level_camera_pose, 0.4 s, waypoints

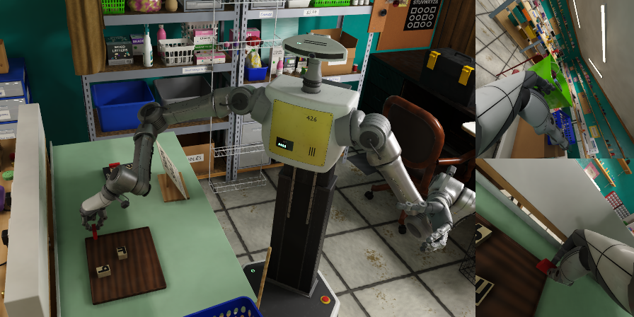R -458 1119 1264, -8 99 10, -94 -4 -34, 1, tips 17 39 134, 17 64 135, 7 48 72, -11 45 63. L 495 731 896, -92 -12 -37, -33 -24 91, 104, tips 9 10 133, 25 -112 135, 6 -113 135, -11 -113 131. Base. Camera 1199, 3 53 85, 100 -6 0
R385780566492599510406496466001t500500500i500500500m500500500r500500500 L624683474408488463467476591104t500500500i500500500m500500500r500500500 B500500500

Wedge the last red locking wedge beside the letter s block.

R374771585477597500419481445000t502519494i503482493m500501496r500501497
